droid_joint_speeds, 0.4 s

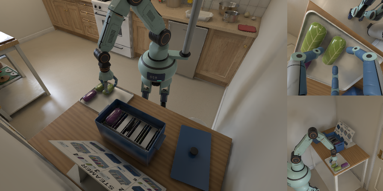R joints 43 30 116 5 30 -115, 313 -308 50, -2 -2 -100, 37 93 -3, 67, tips 0 -41 146, 36 21 147, -36 21 146. Torso joints 303. Base. Camera 1013 41 750, -68 -10 -72, -15 99 0

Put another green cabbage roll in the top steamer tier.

[-0.01, 0.11, -0.01, 0.02, -0.10, -0.01, 0.53, 0.000, 0.000, 0.000, 0.000, 0.000, 0.000, 0.000, 0.000, 0.000, 0.000, 0.000, 0.000, 0.000]
